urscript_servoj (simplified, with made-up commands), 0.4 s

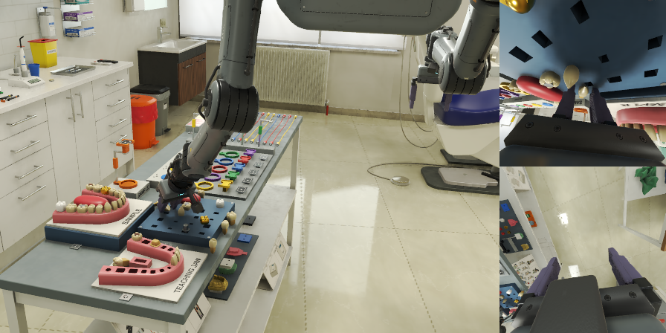R joints 32 -2 -3 69 2 -101 2, 605 -213 305, 0 0 -100, 0 -100 0, 94. L joints -30 -5 30 83 4 -18 22, 194 509 43, 41 48 -78, -76 65 0, 29. Torso joints 786. Base. Camera -1032 -28 690, 91 22 -37, 24 -97 3
right: servoj([0.5571, -0.0294, -0.0606, 1.2088, 0.0359, -1.7667, 0.0318])
right: rq_move(0)
left: servoj([-0.5248, -0.0844, 0.5284, 1.4430, 0.0742, -0.3174, 0.3767])
left: rq_move(175)
set_torso([0.786])
set_base([0.000, 0.000, 0.0000])

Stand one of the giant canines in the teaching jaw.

left: rq_move(197)
